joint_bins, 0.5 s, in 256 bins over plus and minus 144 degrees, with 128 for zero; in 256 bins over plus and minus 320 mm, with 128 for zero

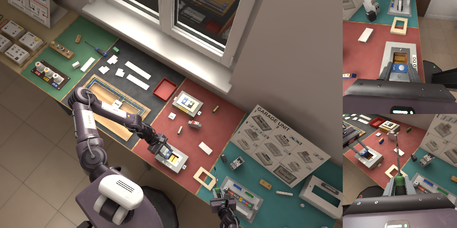R joints 63 87 -90 130 -26 -3 -114, 417 -178 168, 41 58 -71, 82 -58 0, 26. L joints 79 70 -126 116 -13 7 -132, 374 142 61, 18 -68 -71, -97 -25 0, 43. Torso joints 806. Base. Camera 146 -132 1508, 26 28 -92, 75 -66 1

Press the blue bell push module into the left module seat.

128 128 128 128 128 128 128 0 126 126 128 126 129 129 128 76 128 128 128 128
